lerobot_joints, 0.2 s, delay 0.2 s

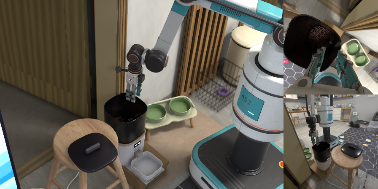R joints 53 80 166 -1 90 10, 388 -484 473, 0 0 -100, -89 -46 0, 43. Torso joints 13. Camera 1275 722 1851, -45 -58 -68, -82 57 6
{"j1.pos": 52.8, "j2.pos": 80.0, "j3.pos": 165.7, "j4.pos": -0.5, "j5.pos": 90.1, "j6.pos": 9.7, "grip.pos": 36, "t1.pos": 12.5}

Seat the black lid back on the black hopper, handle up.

{"j1.pos": 52.6, "j2.pos": 73.1, "j3.pos": 163.8, "j4.pos": -0.4, "j5.pos": 90.1, "j6.pos": 8.5, "grip.pos": 36, "t1.pos": 12.6}
